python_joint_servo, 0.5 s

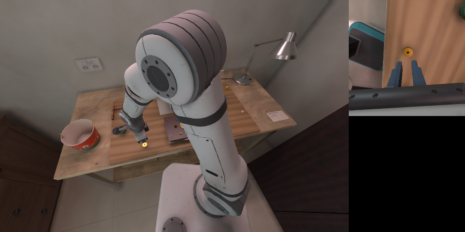R joints -58 23 126 0 31 -64, 279 349 924, 0 0 -100, 85 53 0, 18. Torso joints 521. Base. Head 5 54. Camera -5 155 1543, 59 5 -81, 8 -100 0
arm.servo_j([-1.011, 0.397, 2.206, -0.003, 0.535, -1.121])
arm.gripper.move(0.018)
torso.move(0.521)
base.move(0.000, 0.000, 0.000)
head.move(0.083, 0.943)

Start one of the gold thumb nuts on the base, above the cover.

arm.servo_j([-1.014, 0.484, 2.203, -0.003, 0.450, -1.119])
arm.gripper.move(0.042)
head.move(0.082, 0.943)
